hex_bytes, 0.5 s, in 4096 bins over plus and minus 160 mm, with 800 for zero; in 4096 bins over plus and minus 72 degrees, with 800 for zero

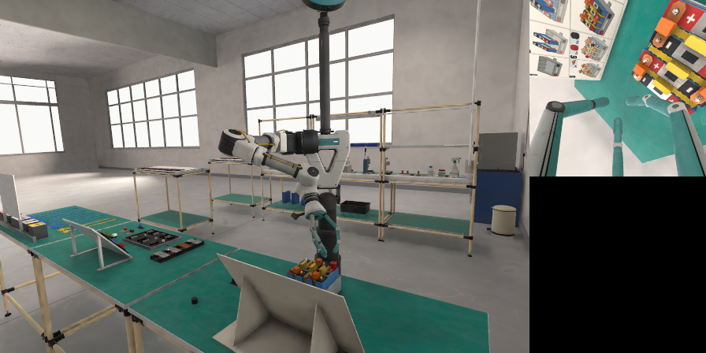R 211 426 997, 16 73 -66, 63 44 64, 34, tips 0 -23 199, 20 12 199, -21 12 199. Base. Camera 622, -1 14 99, 100 4 0

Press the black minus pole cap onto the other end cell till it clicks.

E2948A7C88848717BECDD8008008008008008008008008008017FB800
